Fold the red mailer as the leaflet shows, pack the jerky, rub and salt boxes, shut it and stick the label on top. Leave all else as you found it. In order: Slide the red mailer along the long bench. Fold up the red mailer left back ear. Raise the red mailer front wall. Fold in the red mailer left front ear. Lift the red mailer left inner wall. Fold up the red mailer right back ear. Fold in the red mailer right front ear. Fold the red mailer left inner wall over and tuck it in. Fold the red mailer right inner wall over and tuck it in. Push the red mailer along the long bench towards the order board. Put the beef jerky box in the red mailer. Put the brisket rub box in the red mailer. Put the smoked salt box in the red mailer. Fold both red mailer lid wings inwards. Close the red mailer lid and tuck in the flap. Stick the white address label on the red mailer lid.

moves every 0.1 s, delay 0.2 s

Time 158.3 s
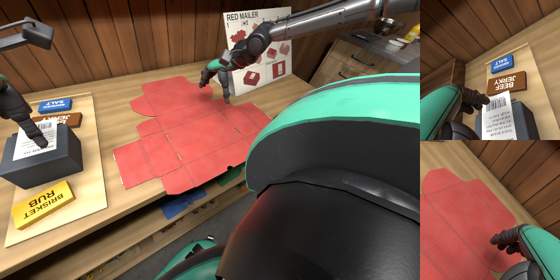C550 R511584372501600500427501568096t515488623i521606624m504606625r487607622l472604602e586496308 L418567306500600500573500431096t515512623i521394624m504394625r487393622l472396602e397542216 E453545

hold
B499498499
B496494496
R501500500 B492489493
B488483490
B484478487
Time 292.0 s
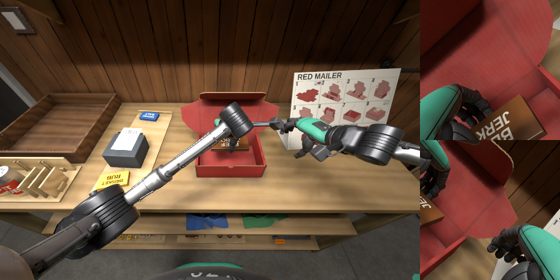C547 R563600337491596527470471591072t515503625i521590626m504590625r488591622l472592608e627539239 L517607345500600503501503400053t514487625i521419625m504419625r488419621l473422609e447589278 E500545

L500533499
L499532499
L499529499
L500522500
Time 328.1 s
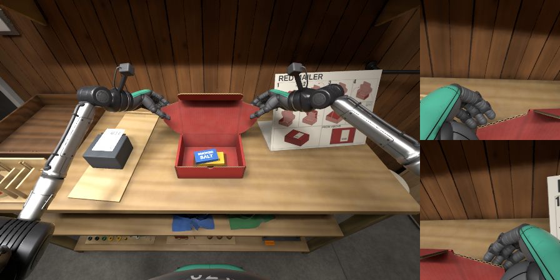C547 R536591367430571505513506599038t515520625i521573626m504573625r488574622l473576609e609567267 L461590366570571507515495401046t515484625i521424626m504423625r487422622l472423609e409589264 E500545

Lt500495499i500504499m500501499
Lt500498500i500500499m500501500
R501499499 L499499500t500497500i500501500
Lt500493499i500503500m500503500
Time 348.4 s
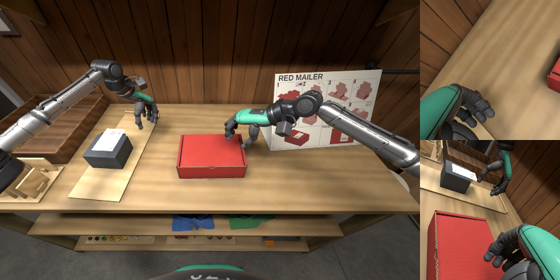C547 R520598339480598499414483548038t515521625i521573625m504573625r487574621l473576609e609564269 L437605368494595469461469413050t515486624i521421625m504420625r487420622l472423610e402558284 E500545

R516499508506468493500 L454498505491487506500t500497500i500503500m500503500r500503500
R516499507506468493500 L454497505491487506500i500502500
R515498506505471493500 L457497505492488505500t501487497i500507498m500504499
R509498504503482495500 L474498502495493503500t500499500i500501500m499500500
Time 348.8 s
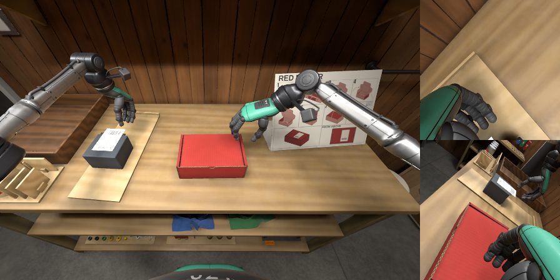C547 R528598342491600500400491502038t515521625i521573625m504573625r487574621l473576609e603563277 L417604370495589455483454413035t515479624i521429625m504429625r487429622l472427609e405553288 E500545

L492499500499498502500t501491498i500506499m500503499
Lt499504501i500497501m500499500
hold
R500500500 L500501500
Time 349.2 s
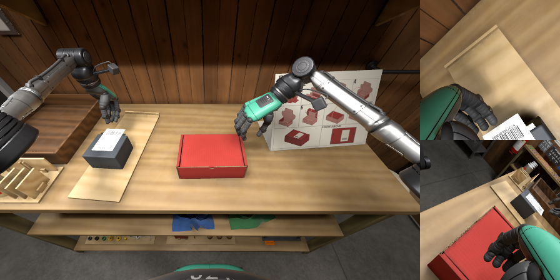C547 R532597344497600503404498474038t515521625i521573625m504573625r487574621l473576609e598561282 L405603371497585447495447415026t515473624i521433625m504431625r487430622l472428609e410548292 E500545

L499509501i500499500
L499516501
L499520500
L500520498
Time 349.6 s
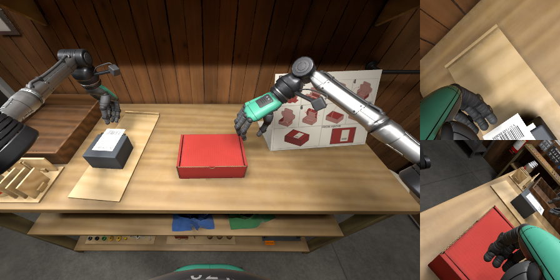C547 R532597344497600503404498474038t515521625i521573625m504573625r487574621l473576609e598561283 L405605371496585447495447415029t515475624i521431625m504431625r487430622l472428609e411548293 E500545

L500515495
L499509493
L499505494
hold
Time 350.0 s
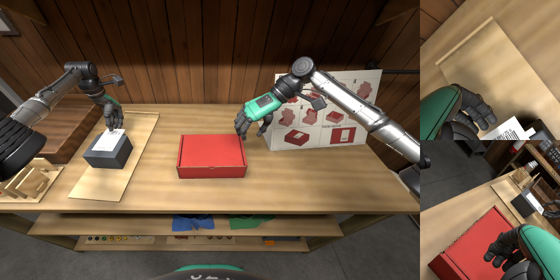C547 R532597344497600503403498474038t515521625i521573625m504573625r487574621l473576609e598561282 L405613370496585447495447415029t515475624i521431625m504431625r487430622l472428609e411552292 E500545

hold
hold
hold
Lt500498500i500502500m500502500r500503500l500503500
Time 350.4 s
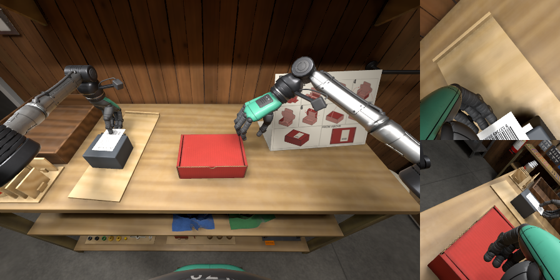C547 R532597344497600503403498474038t515521625i521573625m504573625r487574621l473576609e598561282 L405614369496585447495447415029t515475624i521431625m504431625r487430622l472428609e409553290 E500545

Lt500496500i500504500m500504500r500505500l500505500
Li500504500r500505500l500505500
Lt500496500i500505500m500504500r500505500l500505500
Lt500497500i500505500m500504500r500505500l500505500
